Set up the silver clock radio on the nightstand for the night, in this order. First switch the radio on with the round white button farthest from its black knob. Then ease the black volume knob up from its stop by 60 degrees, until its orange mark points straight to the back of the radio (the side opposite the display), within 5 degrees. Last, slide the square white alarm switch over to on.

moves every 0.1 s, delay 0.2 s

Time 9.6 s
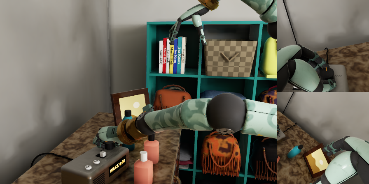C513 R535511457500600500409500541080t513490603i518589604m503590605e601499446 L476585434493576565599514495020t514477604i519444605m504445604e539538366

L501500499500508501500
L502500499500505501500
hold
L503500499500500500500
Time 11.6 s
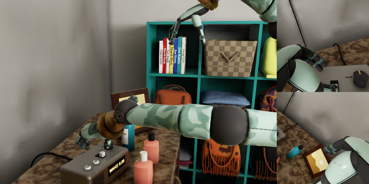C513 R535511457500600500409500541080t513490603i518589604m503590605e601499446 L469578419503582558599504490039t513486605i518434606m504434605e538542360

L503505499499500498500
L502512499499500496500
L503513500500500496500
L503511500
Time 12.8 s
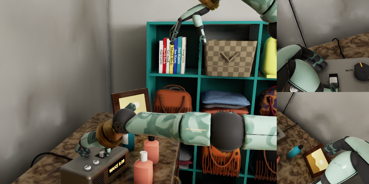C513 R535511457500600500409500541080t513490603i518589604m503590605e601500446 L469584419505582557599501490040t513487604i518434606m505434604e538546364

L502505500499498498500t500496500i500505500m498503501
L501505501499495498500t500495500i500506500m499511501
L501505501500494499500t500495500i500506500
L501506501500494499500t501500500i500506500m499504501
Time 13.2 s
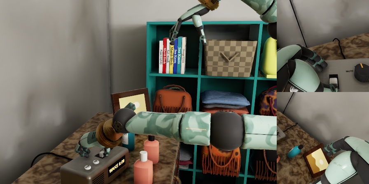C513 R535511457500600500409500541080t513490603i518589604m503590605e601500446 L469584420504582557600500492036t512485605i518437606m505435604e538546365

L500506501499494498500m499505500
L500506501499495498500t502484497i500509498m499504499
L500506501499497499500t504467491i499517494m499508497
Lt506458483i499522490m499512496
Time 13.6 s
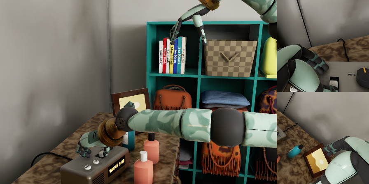C513 R536511457500600500409500541080t513490603i518589604m503590605e601500446 L468584420500582558600500500033t511488605i518444606m505442605e538545365

L502505500500499499500m499510497
Lt504474488i501513494m500509499
Lt503481492i502511496m500502501
Lt502489496i503507498m500498503
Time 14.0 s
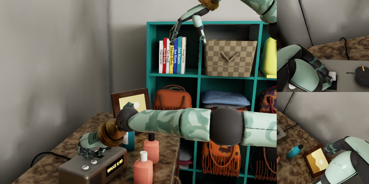C513 R535511457500600500409500541080t513490603i518589604m503590605e600500446 L467585420499582558600500502002t513469601i514455602m504453600e538545366

L502502500t501494498i502504499
L502500500t500498499i500502499m500499501
L502497500t499500500i498500499m500499500
L502490500t499502500i498498500m500497500
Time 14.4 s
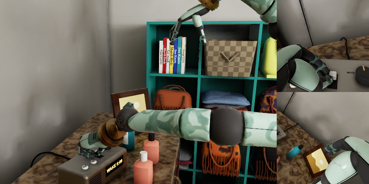C513 R535511457500600500409500541080t513490603i518589604m503590605e601500446 L467585420499582558600500503001t513469602i517454603m504455601e538545366

L504480499t500502500i499496500m500496500
L510468497t501503499i499495500m500495500
L515461494t500513502i499484502m500487503
L520459490t500523502i499475503m500476504e506469481
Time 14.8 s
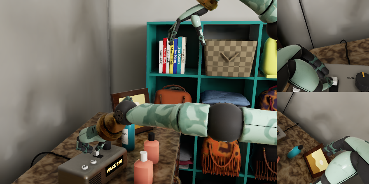C513 R534511457500600500409500541080t513490603i518589604m503590605e601500446 L467580420499582557600499503007t513472602i515452602m504452601e538542365

L523461488t500527502i500470502m500472503
L522469489t501524501i501473500m500479502
L519478492t500518499i502484499m500483500
L512489496t500510498i502492499m500489500
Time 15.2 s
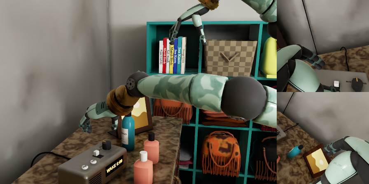C513 R535510457500600500409500541080t513490603i518589604m503590605e601499446 L475562415499582558600500503059t513496605i514423606m504425605e541528355

Li503498499
L502500500i502499500
hold
Lt500501500m500499500
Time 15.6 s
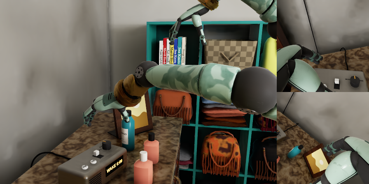C513 R535511457500600500409500541080t513490603i518589604m503590605e601500446 L478558414499582557600499503080t513509603i517413605m504411606e543524350

hold
hold
hold
hold
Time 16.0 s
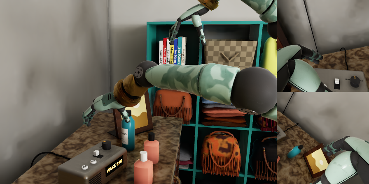C513 R535511457500600500409500541080t513490603i518589604m503590605e601499446 L478558414499582557600499503080t513511603i518411604m504411606e543524350

hold
hold
hold
hold
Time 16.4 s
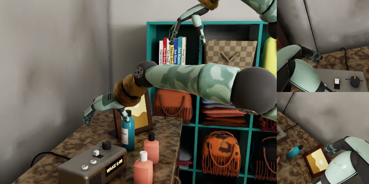C513 R535511457500600500409500541080t513490603i518589604m503590605e601499446 L478558414499582557600499503080t513511603i518411604m504410606e543524350

hold
hold
hold
hold
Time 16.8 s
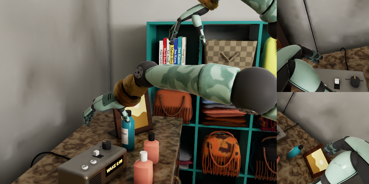C513 R535511457500600500409500541080t513490603i518589604m503590605e601499446 L478558414499582557600499503080t513511603i518411604m504410606e543524350

hold
hold
hold
hold
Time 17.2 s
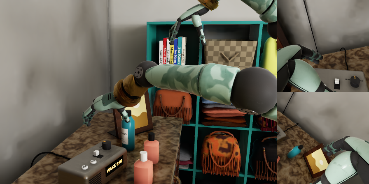C513 R535511457500600500409500541080t513490603i518589604m503590605e601499446 L478558414499582557600499503080t513511603i518411604m504410606e543524350

done
